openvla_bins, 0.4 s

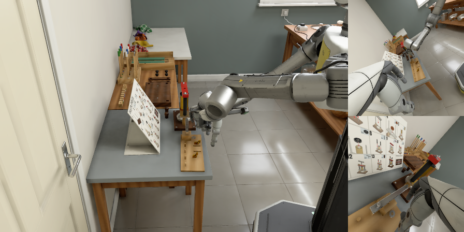R 116 47 1694, 0 86 52, -37 -48 80, 21, tips 15 25 122, 17 76 124, 7 47 80, -11 44 71. L 136 77 1112, 1 86 52, 21 50 -84, 34, tips 13 -16 134, 16 -86 136, 7 -47 80, -11 -43 71. Base. Camera 1007, 0 -86 -51

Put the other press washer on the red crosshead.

128 164 150 127 152 141 51 128 128 128 128 128 128 128 128 128 128 128 128 128 128 128 128 128 128 84 128 128 128 128 128 128 128 128 128 128 128 128 128 128 128
